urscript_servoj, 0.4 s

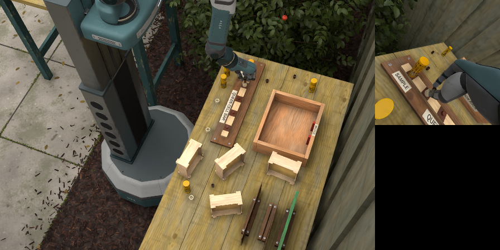R joints -16 72 116 -45 1, 475 134 69, 0 1 -100, 96 27 0, 2, tips 15 34 124, 16 58 126, 6 44 72. Torso joints 940. Camera 800 -906 1662, -25 42 -87, 92 39 -8
servoj([-0.2776, 1.2543, 2.0253, -0.7824, 0.0111])
rq_move(250)
set_thumb([0.015, 0.034, 0.124])
set_index([0.016, 0.058, 0.126])
set_middle([0.006, 0.044, 0.072])
set_torso([0.940])

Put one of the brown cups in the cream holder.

servoj([-0.2777, 1.2645, 2.0189, -0.7856, 0.0112])
rq_move(255)
set_thumb([0.016, 0.037, 0.124])
set_index([0.017, 0.055, 0.125])
set_middle([0.006, 0.044, 0.071])
